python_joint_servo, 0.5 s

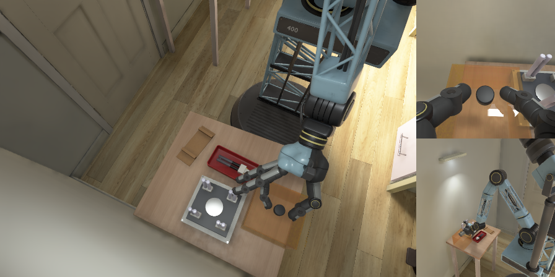R joints 4 36 23 137 21 -45 70, 688 143 166, 77 8 -63, 10 -99 0, 42, tips 0 -34 176, 30 119 162, 0 31 177, -30 124 157. Torso joints 535. Camera 839 55 783, -33 -26 -91, -51 86 -6
arm.servo_j([0.074, 0.624, 0.397, 2.388, 0.371, -0.785, 1.215])
arm.gripper.move(0.042)
arm.move_thumb(0.000, -0.034, 0.176)
arm.move_index(0.030, 0.119, 0.162)
arm.move_middle(0.000, 0.031, 0.177)
arm.move_ring(-0.030, 0.124, 0.157)
torso.move(0.535)

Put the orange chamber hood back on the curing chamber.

arm.servo_j([0.073, 0.660, 0.394, 2.383, 0.357, -0.814, 1.219])
arm.gripper.move(0.028)
arm.move_thumb(0.000, -0.026, 0.176)
arm.move_index(0.030, 0.124, 0.157)
arm.move_middle(0.000, 0.024, 0.177)
arm.move_ring(-0.030, 0.125, 0.157)
